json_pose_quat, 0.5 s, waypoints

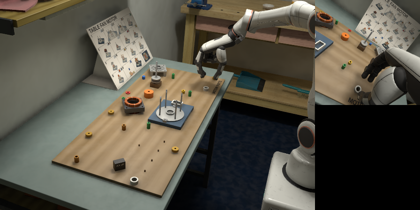R 529 -333 96, 1 5 -100, 100 -2 1, 37, tips 22 35 177, 34 93 178, 8 94 178, -14 57 93, -30 56 85. Base. Camera 213 1103 766, 31 -81 -50, -92 -38 4
{"arm": {"position": [0.529, -0.333, 0.096], "rotation": [0.014, -0.715, -0.699, -0.020], "gripper": 0.037, "thumb": [0.022, 0.035, 0.177], "index": [0.034, 0.093, 0.178], "middle": [0.008, 0.094, 0.178], "ring": [-0.014, 0.057, 0.093], "little": [-0.030, 0.056, 0.085]}, "base": [0.000, 0.000, 0.000]}

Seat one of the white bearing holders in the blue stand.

{"arm": {"position": [0.528, -0.333, 0.096], "rotation": [0.012, -0.715, -0.698, -0.020], "gripper": 0.024, "thumb": [0.022, 0.039, 0.176], "index": [0.033, 0.094, 0.177], "middle": [0.009, 0.093, 0.178], "ring": [-0.015, 0.057, 0.094]}, "base": [0.000, 0.000, -0.001]}
